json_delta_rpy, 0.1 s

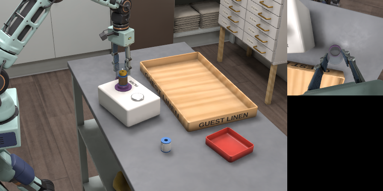R 527 267 65, 0 -1 -100, -55 83 -1, 51. Base. Camera 191 -1383 974, 21 82 -53, 97 -25 0

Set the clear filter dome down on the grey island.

{"arm": {"grip": 0.53}}
